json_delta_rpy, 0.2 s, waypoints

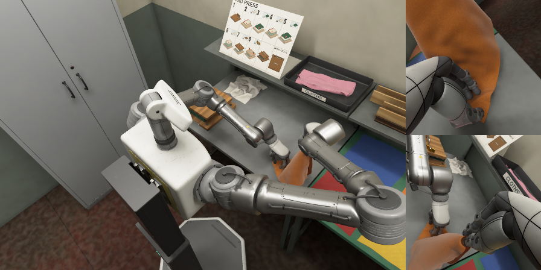R 526 -252 1091, 0 0 -100, 70 71 0, 0, tips 17 41 135, 27 52 135, 5 51 134, -11 46 60. L 546 -118 796, -1 0 -100, -13 99 0, 23, tips 15 -30 134, 26 -69 136, 7 -70 135, -11 -43 72. Base. Camera -182 -551 2050, 37 53 -76, 71 -69 -14

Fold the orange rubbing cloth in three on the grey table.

{"right": {"position": {"x": 0.2, "y": 0.1, "z": 0.0}, "thumb": {"thumb_x": 3.0, "thumb_y": 22.9, "thumb_z": -9.0}, "index": {"index_x": -4.3, "index_y": -10.2, "index_z": -3.9}, "middle": {"middle_x": 1.3, "middle_y": -6.5, "middle_z": -4.1}, "ring": {"ring_x": 0.0, "ring_y": -0.8, "ring_z": 0.6}}, "left": {"position": {"x": 0.1, "y": 1.2, "z": -3.0}, "rotation": {"roll": 0.3, "pitch": 0.0, "yaw": 0.0}, "grip": 0.15, "thumb": {"thumb_x": 0.7, "thumb_y": -2.2, "thumb_z": 0.0}, "index": {"index_x": 0.0, "index_y": 6.0, "index_z": 0.0}, "middle": {"middle_x": 0.0, "middle_y": 5.0, "middle_z": 0.0}, "ring": {"ring_x": 0.0, "ring_y": 0.0, "ring_z": 0.1}}, "base": {"forward": -0.1, "left": 0.2, "turn_left": 0.0}}
